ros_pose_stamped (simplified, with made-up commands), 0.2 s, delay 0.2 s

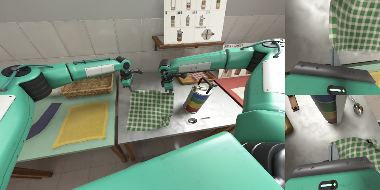R 509 -352 107, -12 -34 -93, -89 45 -5, 2. L 624 -102 100, -4 -17 -98, -89 46 -4, 2. Base. Camera 132 -26 575, 65 -21 -73, -30 -95 0
right_pose: {position: {x: 0.5087, y: -0.3518, z: 0.1067}, orientation: {x: 0.513, y: -0.839, z: 0.115, w: 0.141}}
right_gripper: {position: 0.0019}
left_pose: {position: {x: 0.6241, y: -0.1021, z: 0.1001}, orientation: {x: 0.518, y: -0.851, z: 0.061, w: 0.063}}
left_gripper: {position: 0.0018}
base: {forward: 0.0000, left: 0.0000, turn_left: 0.000}

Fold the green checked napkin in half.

right_pose: {position: {x: 0.5288, y: -0.3533, z: 0.2109}, orientation: {x: 0.548, y: -0.818, z: 0.146, w: 0.097}}
right_gripper: {position: 0.0000}
left_pose: {position: {x: 0.6217, y: -0.0939, z: 0.2004}, orientation: {x: 0.549, y: -0.830, z: 0.093, w: 0.039}}
left_gripper: {position: 0.0000}
